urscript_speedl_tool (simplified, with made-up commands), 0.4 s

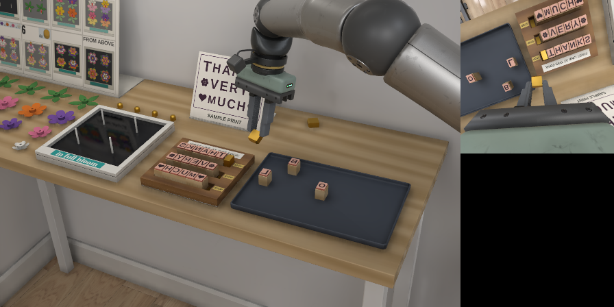R 31 623 1048, -15 98 -12, -74 -3 67, 21. Base. Camera 705, -2 55 84, 100 4 0

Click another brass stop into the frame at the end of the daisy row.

speedl(in_tool([0.031, -0.003, 0.004, 0.01, -0.32, -0.67]), a=5)
rq_move(255)
set_base([0.000, 0.000, 0.000])
